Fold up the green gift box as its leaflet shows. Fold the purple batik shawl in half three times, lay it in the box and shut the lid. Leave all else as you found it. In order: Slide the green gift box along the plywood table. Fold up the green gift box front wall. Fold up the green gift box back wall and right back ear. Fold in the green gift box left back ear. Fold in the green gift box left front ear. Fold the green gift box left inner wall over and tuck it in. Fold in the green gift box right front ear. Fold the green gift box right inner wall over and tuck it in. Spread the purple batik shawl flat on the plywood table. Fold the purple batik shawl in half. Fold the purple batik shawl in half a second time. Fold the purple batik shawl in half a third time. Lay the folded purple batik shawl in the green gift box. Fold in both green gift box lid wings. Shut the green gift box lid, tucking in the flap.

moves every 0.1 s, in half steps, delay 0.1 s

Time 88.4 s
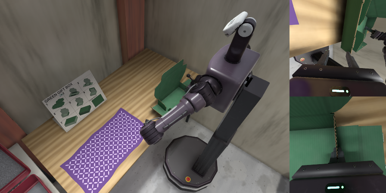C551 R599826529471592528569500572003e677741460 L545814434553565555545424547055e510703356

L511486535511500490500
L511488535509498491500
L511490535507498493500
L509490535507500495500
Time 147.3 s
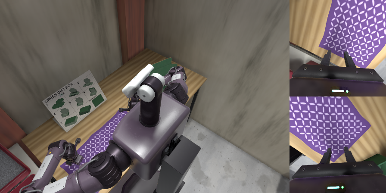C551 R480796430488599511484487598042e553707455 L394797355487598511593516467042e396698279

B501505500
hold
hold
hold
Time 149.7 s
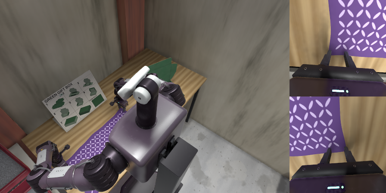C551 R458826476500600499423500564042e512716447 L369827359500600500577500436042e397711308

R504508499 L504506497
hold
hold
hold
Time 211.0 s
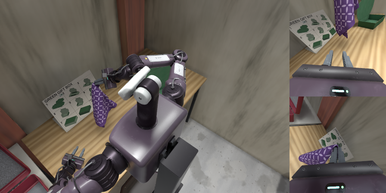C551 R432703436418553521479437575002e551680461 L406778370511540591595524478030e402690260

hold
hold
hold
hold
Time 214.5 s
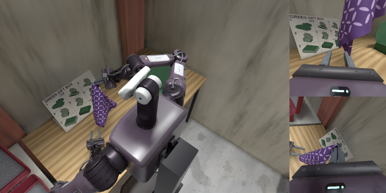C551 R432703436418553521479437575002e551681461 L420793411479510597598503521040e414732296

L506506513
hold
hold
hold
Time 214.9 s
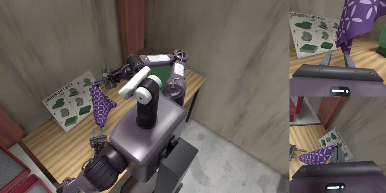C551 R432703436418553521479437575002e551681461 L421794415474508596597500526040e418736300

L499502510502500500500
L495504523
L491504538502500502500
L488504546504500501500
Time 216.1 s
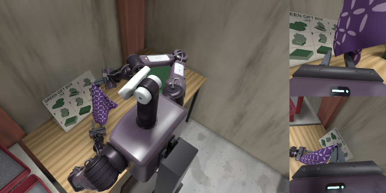C551 R432703437418553521479437575002e551681461 L417796432475502597597500525040e426740314

hold
L502502498500500500460
hold
hold
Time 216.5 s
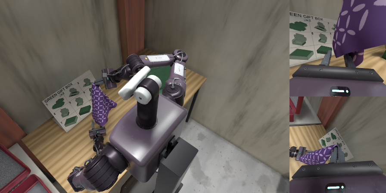C551 R432703437418553521479437575002e551681461 L417796432475502597597500525040e426740314

hold
hold
hold
hold
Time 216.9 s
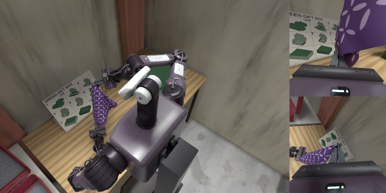C551 R432703437418553521479437575002e551681461 L417796432475502597597500525002e426740314

hold
hold
hold
hold
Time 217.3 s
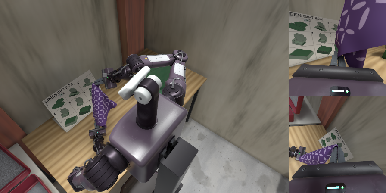C551 R432703437418553521479437575002e551681461 L417796432475502597597500525002e426740314

hold
hold
hold
hold
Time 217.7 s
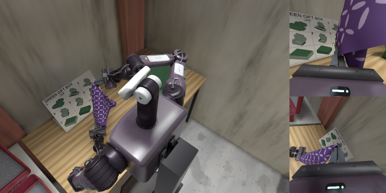C551 R432703437418553521479437575002e551681461 L417796432475502597597500525002e426740314

hold
hold
hold
hold
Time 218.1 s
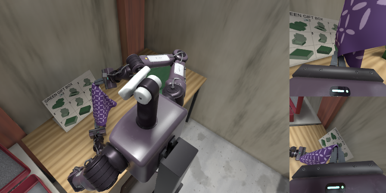C551 R432703437418553521479437575002e551681461 L417796432475502597597500525002e426740314

hold
hold
hold
hold
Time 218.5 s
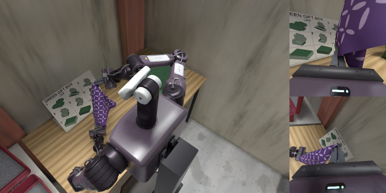C551 R432703437418553521479437575002e551681461 L417796432475502597597500525002e426740314

hold
hold
hold
hold
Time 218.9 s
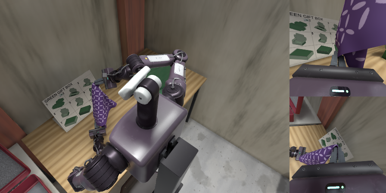C551 R432703437418553521479437575002e551681461 L417796432475503597597500525002e426740314

hold
hold
hold
hold
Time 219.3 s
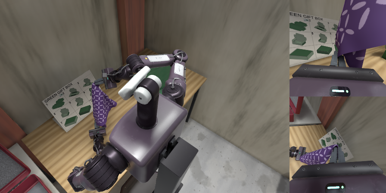C551 R432703437418553521479437575002e551681461 L417796432475502597597500525002e426740314

hold
hold
hold
L490498483498500500500e483490492
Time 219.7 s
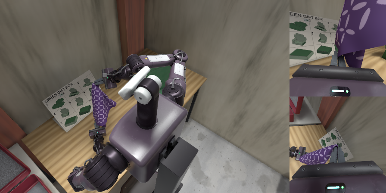C551 R432703437418553521479437575002e551681461 L417796432475502597597500525002e426740314

R502502500 L475494465498498498500e466484474
R502504500 L460486447496498499500e453476452
R502506502 L452480434494498499500e447468437
R504506501 L450472428494496499500e446460433
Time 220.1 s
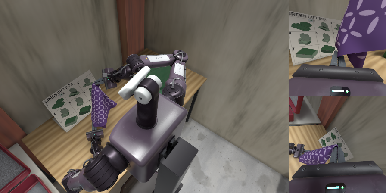C551 R432704437418553521479437575002e552681461 L410794423473506596596500527002e416735304

R504506501 L450468432494496501500e451456436
R505504503 L451462436492496503500e455450438
R505504503 L453456440489498510500
R504504501 L456450444486498516500
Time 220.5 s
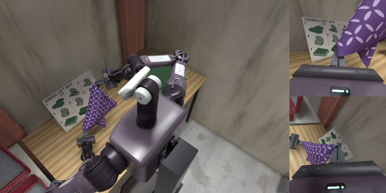C551 R433705438418553521479437575002e554681460 L399786409470512595595503530002e406724290

R504506501 L461446449483498523500
R505506503 L465444454479500525500
R505506503 L468444460480502527500
R503504504 L469440464480502527500
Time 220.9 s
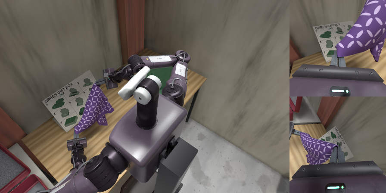C551 R433706439418553521479437575002e555681460 L391775399467519593594520529002e401713280

R503504504 L469440464477502525500e489432453
R505506503 L469434464479502525500e497432450
R505506503 L470430462481502523500e506434445
R505504503 L470426462482502519500
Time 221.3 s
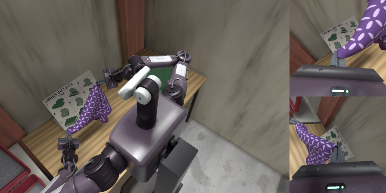C551 R433707440418553521479437575002e557681459 L384761391464527589588543522002e400698268

R505504503 L471426464484504514500
R505506503 L471424466485504510500
R505506503 L471424466487502508500
R505506503 L475422467487502508500
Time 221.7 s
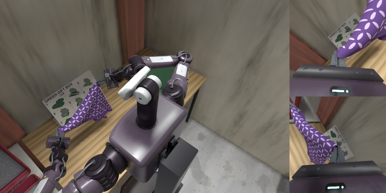C551 R434708441418553521479437575002e559682459 L377742381462535586582556513002e407683252

R505506503 L480420472487504506500
R505504503 L487418482487504506500
R505504503 L492414489487502508500
R505506505 L497412496489500508500
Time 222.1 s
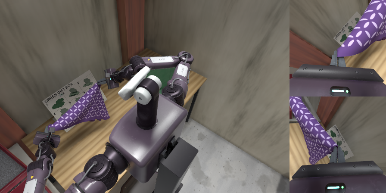C551 R434709442418553521479437575002e560682458 L373726377462541583580560507002e412678246

R505506505 L502414500489500508500
R505506503 L506414503489500508500
R504506501 L509416507491500507500
R504504501 L509432507495500507500
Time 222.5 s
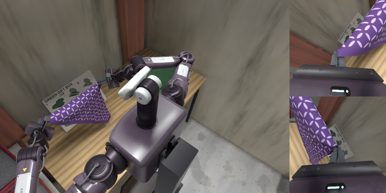C551 R435710443418553521479437575002e561682458 L373706376460545580576565501002e412676246

R504504501 L509452507497500505500
L506476503
hold
hold
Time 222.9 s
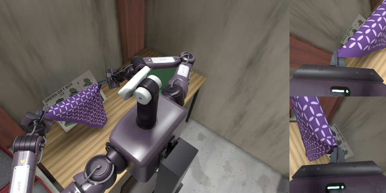C551 R435710444418553521479437575002e562682458 L374695378458547578574567499002e409675250

hold
hold
hold
hold
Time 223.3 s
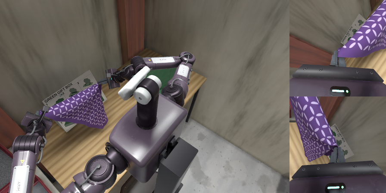C551 R435710444418553521479437575002e562682458 L374695378458547578574567499002e409675250

hold
hold
hold
hold
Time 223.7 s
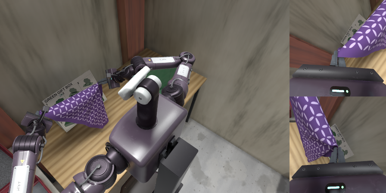C551 R435710444418553521479437575002e562682458 L374695378458547578574567499002e409675250

hold
hold
hold
hold
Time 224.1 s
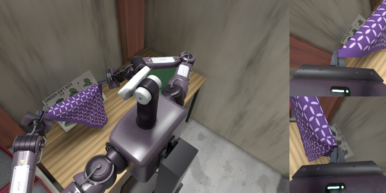C551 R435710444418553521479437575002e562682458 L374695378458547578574567499002e409675250

hold
hold
hold
hold
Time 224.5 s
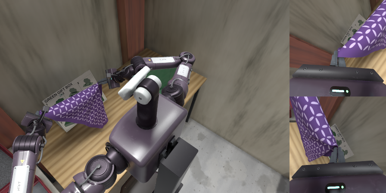C551 R435710444418553521479437575002e562682458 L374695378458547578574567499002e409675250

hold
hold
hold
hold
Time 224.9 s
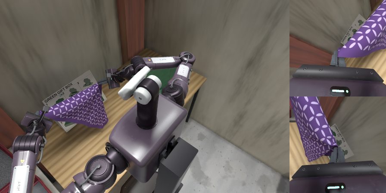C551 R435710444418553521479437575002e562682458 L374695378458547578574567499002e409675250

hold
hold
hold
hold
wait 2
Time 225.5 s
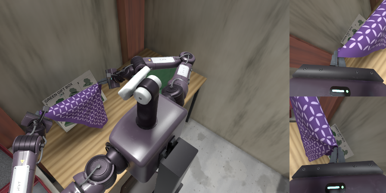C551 R435710444418553521479437575002e562682458 L374695378458547578574567499002e409675250

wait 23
R499510494 L508492503500504500500
R496518488500498500500 L516484510500508500500
R494528483500494500500 L521474517500512500500
R491536479500492500500 L527466522500516500500
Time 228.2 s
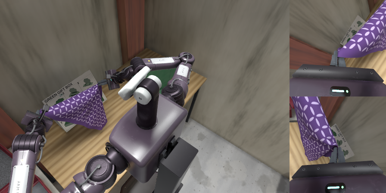C551 R435712443418553520478437575002e561683458 L375693379461547579574567497002e408675251

R491540477500492500500 L530464524500516500500
R490542475500492502500 L530464524500516500500
R490540475500490502500e494510499 L530462524500518502500e482486519
R490540475500490500500 L531464522500518502500
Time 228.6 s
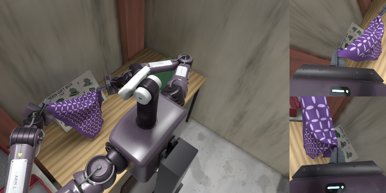C551 R432721438416553515474437573002e560686458 L381685385470547583573567488002e404674255

R491538477500492500500 L531462522500518500500
R491540477500492500500 L529464522500518500500
R490540475500492500500 L529464522500516500500
R490540475500492500500 L529462522500516500500
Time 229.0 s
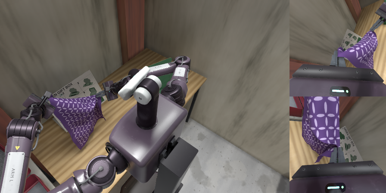C551 R429729433416553509468437571002e558689458 L387677390482547587570568478002e401671260

R490540475500490502500 L529462522500518500500
R491540477500490502500 L529464522500518500500
R491540477500492500500 L529464522500516500500
R491540477500492500500 L529464522500516500500
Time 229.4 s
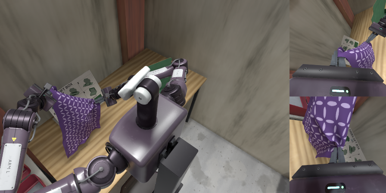C551 R427738428415553504464437569002e556694458 L393669395493547588567568469002e397668267

R493532481500494500500 L525472517500514500500
R496522486500496500500 L518480512500510500500
R499512492 L511490505
hold
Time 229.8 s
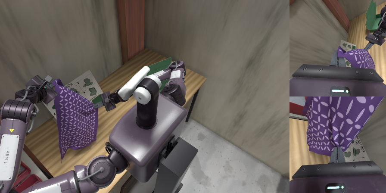C551 R425745424415553500461437567002e553698457 L398662400502547588564567462002e395665273

hold
L502500498
hold
hold
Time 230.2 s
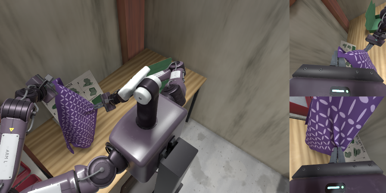C551 R425745423415553499461437567002e553698457 L398662400503547588564567462002e395665273

hold
R500500500
hold
R502502500
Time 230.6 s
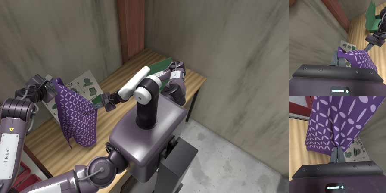C551 R424745424415553499461437567002e552698457 L398662400503547588564567462002e395665273

hold
hold
R502502498500500500540
R502502498500500500540
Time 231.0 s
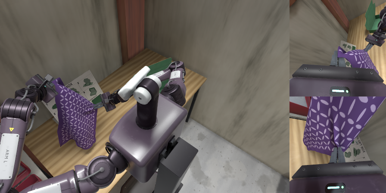C551 R424745424415553499461437567002e552698457 L398662400503547588564567462002e395665273

R502502500500500500540
R502500500500500500540
R502500500500500500539
R502500498
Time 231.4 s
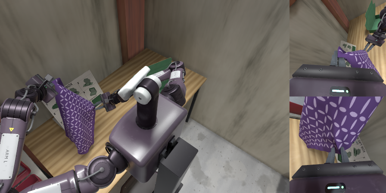C551 R424745424415553499461437567025e553698457 L398662400503547588564567462002e395665273

hold
hold
hold
hold
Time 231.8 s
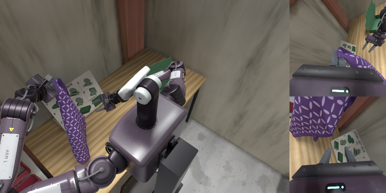C551 R424745424415553499461437567050e552698457 L398662400503547588564567462002e395665273

hold
hold
hold
hold
